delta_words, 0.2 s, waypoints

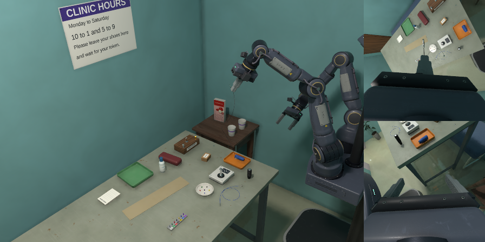R 587 1041 1662, -66 65 -38, -37 16 92, 110. L 210 614 1332, -48 87 11, 88 46 15, 0. Base. Camera 1994, -3 50 86, 100 7 0

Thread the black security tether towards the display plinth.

R left 1 L left 1 B502497501
